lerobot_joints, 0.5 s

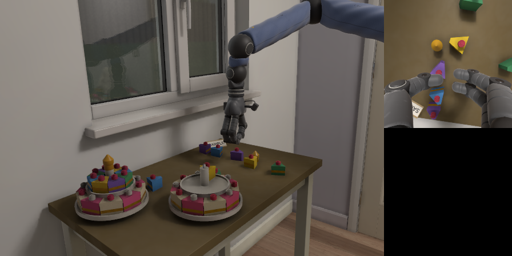R joints 120 52 -129 111 -68 11 75, 707 -371 79, 1 3 -100, 33 94 4, 19, tips 0 -21 159, 15 20 160, -15 20 160. Torso joints 592. Base. Camera 595 790 441, 23 -94 -25, -97 -23 -4
{"j1.pos": 119.6, "j2.pos": 51.8, "j3.pos": -129.3, "j4.pos": 111.5, "j5.pos": -67.5, "j6.pos": 11.4, "j7.pos": 75.0, "grip.pos": 12, "thumb_x.pos": 0.0, "thumb_y.pos": -21.4, "thumb_z.pos": 158.5, "index_x.pos": 15.2, "index_y.pos": 20.1, "index_z.pos": 160.1, "middle_x.pos": -15.2, "middle_y.pos": 19.7, "middle_z.pos": 160.1, "t1.pos": 591.7, "forward.pos": 0.0, "left.pos": 0.0, "turn_left.pos": 0.0}

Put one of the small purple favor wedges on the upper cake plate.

{"j1.pos": 116.9, "j2.pos": 54.4, "j3.pos": -127.4, "j4.pos": 110.5, "j5.pos": -69.6, "j6.pos": 9.4, "j7.pos": 68.0, "grip.pos": 12, "thumb_x.pos": 0.0, "thumb_y.pos": -22.0, "thumb_z.pos": 158.5, "index_x.pos": 15.2, "index_y.pos": 20.5, "index_z.pos": 160.0, "middle_x.pos": -15.2, "middle_y.pos": 19.0, "middle_z.pos": 160.0, "t1.pos": 592.9, "forward.pos": 0.0, "left.pos": 0.0, "turn_left.pos": 0.0}
